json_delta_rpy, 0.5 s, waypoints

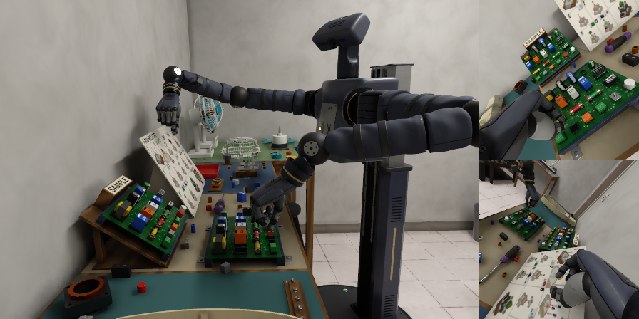R 646 -102 263, 0 0 -100, 18 98 0, 8, tips 15 31 124, 15 63 126, 7 44 74, -10 40 66, -21 39 59. L 422 358 76, -2 -6 -100, -97 26 0, 0, tips 15 -42 124, 17 -53 126, 6 -44 68, -10 -41 61, -21 -40 55. Base. Camera 594 1064 401, -15 -97 -21, -99 16 -3

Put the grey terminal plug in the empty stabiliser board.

{"right": {"position": {"x": 0.1, "y": 0.3, "z": -0.5}, "thumb": {"thumb_x": -0.1, "thumb_y": 0.0, "thumb_z": -0.1}, "index": {"index_x": -0.1, "index_y": -0.1, "index_z": 0.0}, "middle": {"middle_x": -0.1, "middle_y": -0.1, "middle_z": 0.6}, "ring": {"ring_x": 0.0, "ring_y": 0.0, "ring_z": 0.5}, "little": {"little_x": 0.2, "little_y": 0.1, "little_z": 0.4}}, "left": {"position": {"x": 96.9, "y": 51.3, "z": 4.9}, "rotation": {"roll": -17.8, "pitch": 4.9, "yaw": -24.9}, "grip": 0.11, "thumb": {"thumb_x": -0.1, "thumb_y": 12.8, "thumb_z": -0.1}, "index": {"index_x": -1.1, "index_y": -11.9, "index_z": -0.2}, "middle": {"middle_x": 0.0, "middle_y": 0.0, "middle_z": 5.1}, "ring": {"ring_x": 0.1, "ring_y": 0.2, "ring_z": 5.0}, "little": {"little_x": 0.4, "little_y": 1.1, "little_z": 4.0}}}
